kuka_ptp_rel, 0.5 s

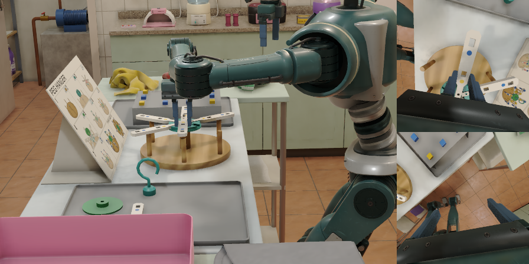R joints -13 127 23 116 -55 80 -145, 364 -313 275, 0 0 -100, 0 -100 0, 110. L joints 87 44 -87 105 -92 92 -4, 449 177 126, 0 1 -100, 91 42 0, 25. Torso joints 383. Base. Camera -362 1761 697, 41 -85 -32, -90 -43 -3

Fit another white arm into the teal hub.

L: PTP_REL {A1 -1.30, A2 0.20, A3 -0.62, A4 0.31, A5 -1.31, A6 -1.26, A7 -0.46}
L: GRIP(0.0)
